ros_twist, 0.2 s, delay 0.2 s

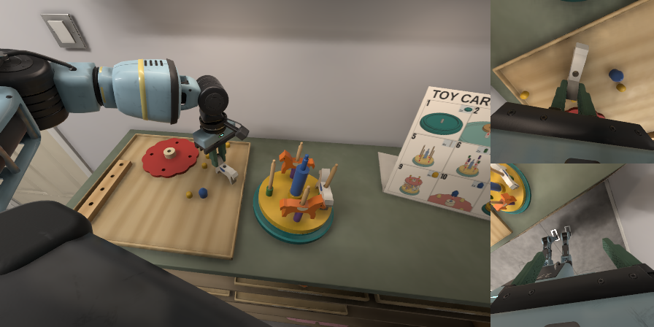R 300 -246 364, 0 0 -100, 0 -100 0, 110. L 537 272 65, -1 1 -100, -94 33 1, 20. Base. Head 23 46. Camera 176 31 490, 64 27 -72, 39 -92 0

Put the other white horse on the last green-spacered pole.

right_twist: {linear: {x: 0.000, y: 0.000, z: 0.000}, angular: {x: 0.00, y: 0.00, z: 0.00}}
right_gripper: {position: 0.110}
left_twist: {linear: {x: 0.002, y: -0.004, z: 0.030}, angular: {x: 0.00, y: 0.00, z: 0.04}}
left_gripper: {position: 0.009}
cmd_vel: {linear: {x: 0.000, y: 0.000}, angular: {z: 0.00}}
head: {pan: 0.00, tilt: 0.00}
